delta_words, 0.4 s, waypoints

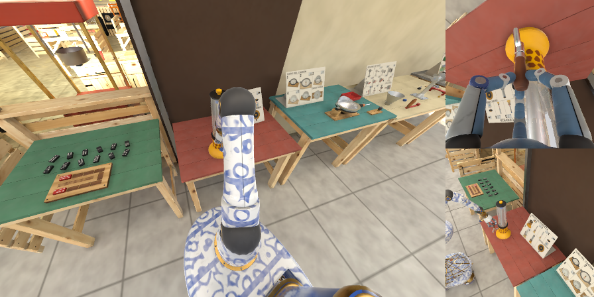R 6 669 673, 2 89 45, -81 -25 53, 21, tips 0 -16 144, 18 9 145, -16 9 145. Base. Camera 874, 0 74 67, 100 0 0

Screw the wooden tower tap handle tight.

R left 2 up 1 away 2 tipnear 1 cw 53 close 15t500514492i476489486m522487486 B500500500
